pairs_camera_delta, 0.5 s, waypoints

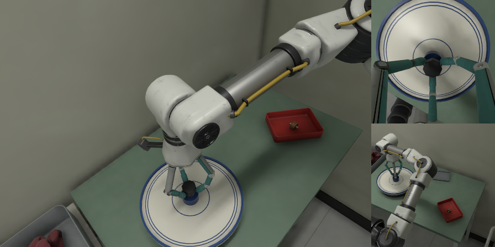R 8 166 626, 10 70 71, 62 -60 51, 33, tips 0 -23 199, 18 11 199, -21 11 200. Base. Camera 667, -11 -70 -71

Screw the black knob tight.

position x=+0 y=+0 z=-1 rotation rx=-0.4 ry=-3.9 rz=-4.0 grip=+6 thumb thumb_x=+0 thumb_y=-4 thumb_z=+0 index index_x=+3 index_y=+1 index_z=+0 middle middle_x=-2 middle_y=+1 middle_z=+0 | base forward=+0 left=+0 turn_left=+0.0
